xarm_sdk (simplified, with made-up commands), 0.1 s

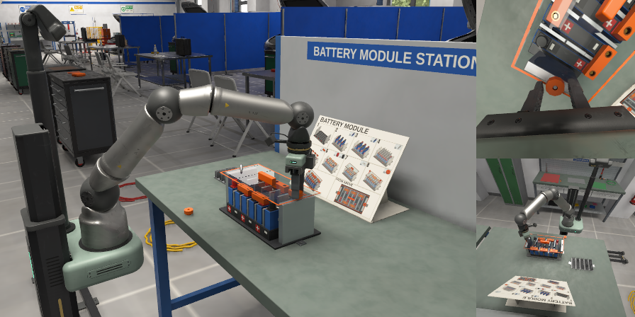R 508 -378 158, 0 0 -100, 81 59 0, 42. Base. Camera -237 -1271 634, 50 81 -31, 85 -53 -2
arm.set_servo_cartesian([508.3, -378.2, 158.0, -179.9, -0.1, 126.0])
arm.set_gripper_position(322)
base.move(0.0, 0.0, 0.0)

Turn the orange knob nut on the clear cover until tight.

arm.set_gripper_position(13)
base.move(0.0, -0.2, 0.0)
